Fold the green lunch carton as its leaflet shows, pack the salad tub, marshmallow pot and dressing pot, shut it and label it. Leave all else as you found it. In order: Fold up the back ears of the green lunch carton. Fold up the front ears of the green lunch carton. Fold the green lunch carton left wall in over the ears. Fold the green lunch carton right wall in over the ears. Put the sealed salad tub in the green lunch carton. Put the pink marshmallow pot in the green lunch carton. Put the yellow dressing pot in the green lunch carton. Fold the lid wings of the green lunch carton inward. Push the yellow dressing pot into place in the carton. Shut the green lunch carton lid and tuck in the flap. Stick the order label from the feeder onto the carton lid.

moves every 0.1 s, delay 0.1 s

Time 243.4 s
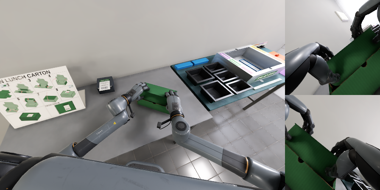C552 R536631339501573568502432573041t517521623i526579625m506577624r485574621e607601237 L502630354545573551452568445046t517483624i527419625m506422624r485425621e410618250 E508552

R500504499 L500504499t500495499m500504499
R499504499t499504499m500498500r500498500 L500504499t500495499i500505499r500501500
R499503499t499504499i500496499m500498500r500498500 L500503499t500495499
Rt499502500i500497500 Lm500503500r500501500
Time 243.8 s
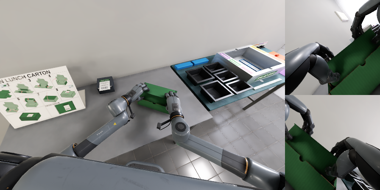C552 R535632339501573568502432573038t517522624i526578625m506576624r485573621e607601237 L502631353545573551452568445042t517481623i527420625m506423624r485426621e410618249 E508552

Rt499500500i500498500 Lt500496500m500503500
Ri500499500 Li500503500m500503500r500501500
Rt500499500 Lt499496500
R501500500497500500500e502497503 L500500500498500502500t500498500i500501500m500501500
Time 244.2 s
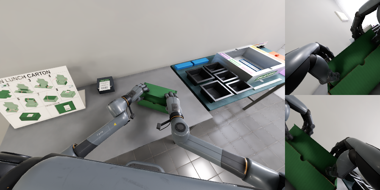C552 R535632339501573568502432573037t517522623i526577625m506574624r485571621e607602237 L502631353545573551452568445040t517480624i526422624m506424624r485427621e410618248 E508552

R501498500491500500500t500501500i500500501e504494506 L499498500493501506500t500500499i500500499m500500499
R501497499487500500500t500499500i500501500m500501500r500501500 L499497501490501509500t500501500i500499500m500499500r500498500
R500497499485500500500i500502500m500502500r500502500 L499498501489501510500t500501500i500498500m500498500r500497500
R500497499484500500500t500498500i500502500m500503500r500503500 L499498500488501510500t500503500i500497500m500497500r500496500
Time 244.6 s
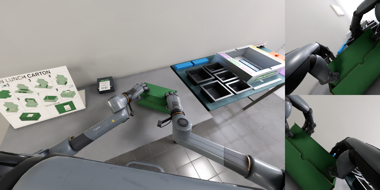C552 R536632338501582557502443582038t517522623i526578625m506575624r485571621e608600239 L502631353538582543445557439042t518480623i527421624m506423624r485426621e405614256 E508552

R501497499485500500500t500497500i500503500m500503500r500504500 L499497500488500511500t500503500i500497500m500497500r500497500
R501498499485500500500t500490500i501508500m500508500r499511500 L499498500488500511500t500510500i501492500m500492500r499490500e490477535
R501498499485500500500t500487500i501512499m500510500r499512500 L499498500488501510500t500510500i501490500m500491500r499489500
R500501499485499500500i501512499r499511500e503490515 L499501500489502510500t499509500i501490500m500492500r499491500
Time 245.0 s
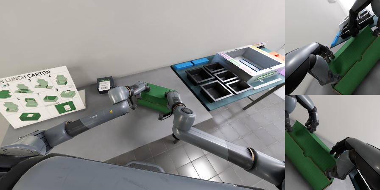C552 R536631337501593536502464593050t517516624i527584625m506581624r485579621e609597244 L501630352524593527437536431054t517487624i527415624m506417624r484419621e399604271 E508552

R500506498487498500500t500493500i500504500 L499506499490502509500i501493500m500497500
R500511498488497500500i500497500 L499512499491503508500i500498501
R501513499489496500500i499494500 L499514500492504508500t500501500i500503501m500502501
R501512501491496500500m500500501 L499513501493504506500i499506500
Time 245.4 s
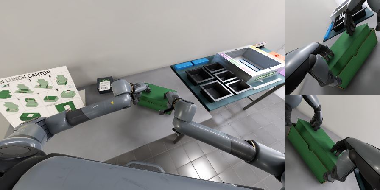C552 R536635335500599517498483599065t517507624i527590625m506587624r484587621e610594249 L500634351512599512431517430068t517493624i528406625m506411624r484413621e399598281 E508552

R501512501494498500500i500498500 L500512501495503504500i499506500m500502501
R501510501497499500500 L500511501
R500509500 L500510500499500501500
R500507499 L499508499m500501500
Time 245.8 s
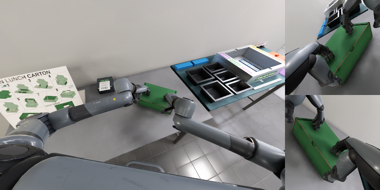C552 R536640335499600509494491599064t517506624i527587624m506587625r484587621e610593250 L499639351507600506428509432064t517494624i527413625m506413625r484413621e401596285 E508552

R500504500 L499506499
Rm500499500
hold
hold
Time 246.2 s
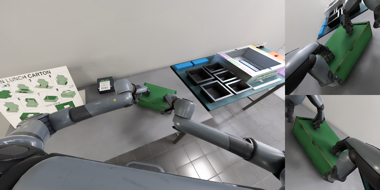C552 R536641335500599510494490599064t517506624i527587624m506587624r484587621e610594251 L499640352507599507428510432064t517494624i527413625m506412624r484413621e401597285 E508552

R499490498t500505500i499494500m500495500r500496500 L499491499t500495500i500505500m500505500r500505500
R500479498498499500500t500511500i499488500m500489500r501490500e506489506 L496479498499499500500t500489500i499510500m500511500r501510500
R505479505499494500500t500512500i499487500m500488500r501489500 L482482501505496497500t500488500i499512500m500512500r501512500
R510488509499488499500t500511500i499490500m500488500r501488500 L466495502510492495500t500489500i499512500m500512500r501512500
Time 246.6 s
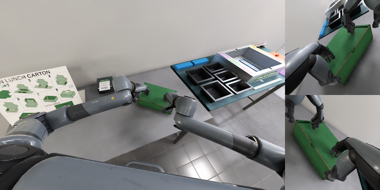C552 R536635335499600509492491599050t517513624i526579624m506580624r484581621e611591251 L498634351508599508429511431051t517487624i527419625m506419624r484419621e399595284 E508552

R512494512498485499500t500504500i500495500m500495500r500494500 L458502503513490494500t500501500i500501500m500499500r500506500
R513496514498484499500t500502500i500497500m500496500r500495500 L457504503514489494500t500496500i500503500m500501500r500505500
R514497515498483500500t500502500 L457505504514489494500t500501500i500503500m500502500
R515497514499483500500t500501500m500499500 L458505504514489494500t500496500
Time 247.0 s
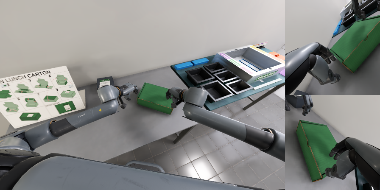C552 R542633340499600506470494595036t517519624i526571624m506572625r485572621e616582253 L480635353514595528442531425040t517482624i526426625m506424624r485428621e390596268 E508552

R516496514499484499500t501507499i500496500m500498500 L458506503514489494500t500495500m500505500
R515497514498484499500t500501500i500500501m500499500 L458506503514489494500t500493499i500503499m500501500
R514497514498484499500t500506499i500497499m500498499 L457506503514489493500t501487497i499508498m500503499
R514497515499484499500t500499500i500502500m500501500 L457506504514489493500t500499500i500501500m500501500
